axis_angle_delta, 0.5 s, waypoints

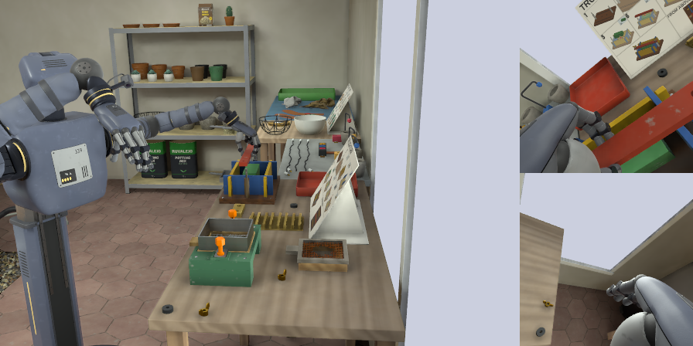R 571 -148 395, 0 0 -100, 100 0 0, 96, tips 15 -12 123, 21 106 124, 4 106 125, -13 107 122, -28 104 102. L 236 742 170, 0 1 -100, -86 -50 0, 26, tips 15 -27 124, 23 -68 125, 6 -68 125, -10 -43 56, -22 -42 51. Base. Camera 1483 -904 704, -56 78 -29, 81 58 -2

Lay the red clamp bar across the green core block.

right position: 0.0 0.0 0.0
left position: 0.9 0.6 -0.6; rotation: -0.03 0.01 -1.00 0.5; gripper: 1.1; thumb: 0.3 -2.8 -1.0; index: -0.2 1.5 -0.4; middle: 0.0 1.4 -0.5; ring: 0.0 0.0 0.0; little: 0.0 0.0 0.0
base: 0.0 0.0 0.0
